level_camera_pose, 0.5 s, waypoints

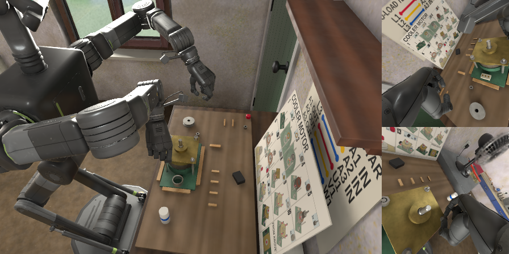R -111 641 505, -12 99 -4, 33 0 -94, 3, tips 18 33 106, 19 57 108, 6 45 63, -10 43 56, -22 42 51. L 20 580 742, 0 100 0, -73 0 69, 9, tips 17 -30 106, 18 -64 108, 6 -43 74, -10 -40 66, -22 -39 60. Base. Camera 744, -2 70 71, 100 3 0
R472660376488599496533500406003t500500500i500500500m500500500r500500500l500500500 L505645436500600500427500569009t500500500i500500500m500500500r500500500l500500500 B500500500

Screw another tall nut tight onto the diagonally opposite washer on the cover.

R472660376488599501489499401000t500506497i501491495m500500501r500499500l501499501 L505645435500600500427500569009i500499501m500500499l501500500
